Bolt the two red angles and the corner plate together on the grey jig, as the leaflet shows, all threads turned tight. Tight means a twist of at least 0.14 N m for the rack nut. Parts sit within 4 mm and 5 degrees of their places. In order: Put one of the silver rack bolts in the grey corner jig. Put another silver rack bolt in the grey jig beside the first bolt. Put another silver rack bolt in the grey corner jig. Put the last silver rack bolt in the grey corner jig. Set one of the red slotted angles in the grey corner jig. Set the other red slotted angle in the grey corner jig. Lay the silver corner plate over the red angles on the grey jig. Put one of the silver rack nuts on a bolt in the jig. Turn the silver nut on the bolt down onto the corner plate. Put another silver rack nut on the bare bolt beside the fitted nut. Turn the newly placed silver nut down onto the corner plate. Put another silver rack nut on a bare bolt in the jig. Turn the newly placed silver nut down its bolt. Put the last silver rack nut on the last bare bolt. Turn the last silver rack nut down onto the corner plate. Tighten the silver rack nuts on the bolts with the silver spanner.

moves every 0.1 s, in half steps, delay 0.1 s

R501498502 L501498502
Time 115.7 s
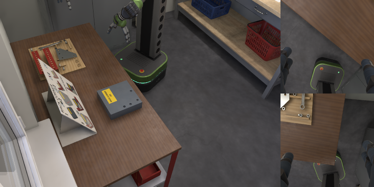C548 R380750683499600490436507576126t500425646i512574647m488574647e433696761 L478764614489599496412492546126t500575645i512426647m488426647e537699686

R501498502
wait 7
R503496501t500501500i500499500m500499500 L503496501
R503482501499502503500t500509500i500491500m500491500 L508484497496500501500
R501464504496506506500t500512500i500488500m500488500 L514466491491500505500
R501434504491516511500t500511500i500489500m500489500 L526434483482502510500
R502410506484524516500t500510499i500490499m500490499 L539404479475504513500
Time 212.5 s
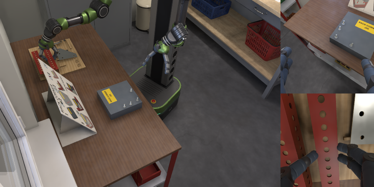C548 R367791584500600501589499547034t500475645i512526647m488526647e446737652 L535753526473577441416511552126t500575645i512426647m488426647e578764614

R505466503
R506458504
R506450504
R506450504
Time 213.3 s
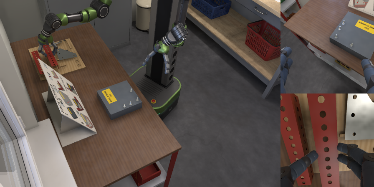C548 R368781585500600501589500546034t500475645i512526647m488526647e446737652 L535753526473577441416511552126t500575645i512426647m488426647e578764614

hold
hold
hold
R506484500498500501500
R515472495494500502500
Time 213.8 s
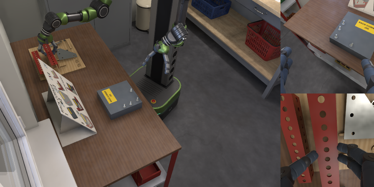C548 R368780585500600501589499547034t500475645i512526647m488526647e446737652 L535753526473577441416511552126t500575645i512426647m488426647e578764614

R542466482486500509500
R572468470477500514500
R596476458469500521500
R607484454463500523500
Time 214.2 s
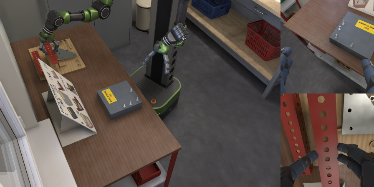C548 R372776583497600495588505546034t500475645i512526647m488526647e449741653 L535753526473577441416511552126t500575645i512426647m488426647e578764614

R614490450459500524500
R618494448459500524500
R622496447459500522500
R623498445459498522500t500518495m500483495
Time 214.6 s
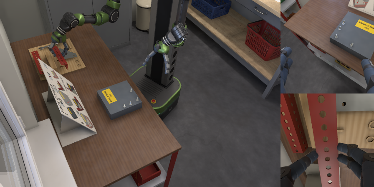C548 R386775576486597479587522544034t500475645i512526647m488526647e464752660 L535753526473577441416511552126t500575645i512426647m488426647e578764614

R623500445461498521500
R619504446466498518500
R598508457473498515500
R572512468482498510500
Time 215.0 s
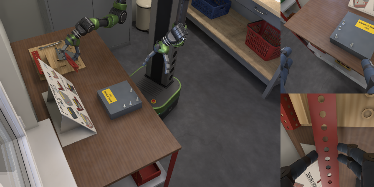C548 R406775566475587457583542537034t500474645i512526647m488526647e477758668 L535753526473577441416511552126t500575645i512426647m488426647e578764614

R542510482
R521506493494500502500
R508500499
hold
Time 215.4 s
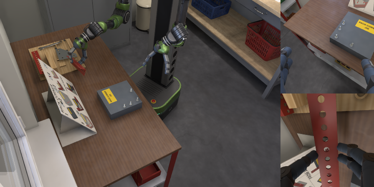C548 R415777561471582451580549534034t500474645i512526647m488526647e482760671 L535753526473577441416511552126t500575645i512426647m488426647e578764614

hold
hold
hold
B498508500
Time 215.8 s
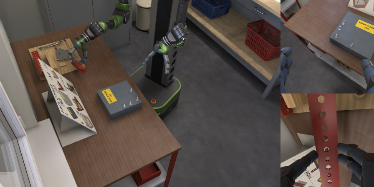C548 R415777561471582450581549533034t500474645i512526647m488526647e482760671 L535753526473577441416511552126t500575645i512426647m488426647e578764614

B495521500
R504496501 B491537500
B488549500
B485557500
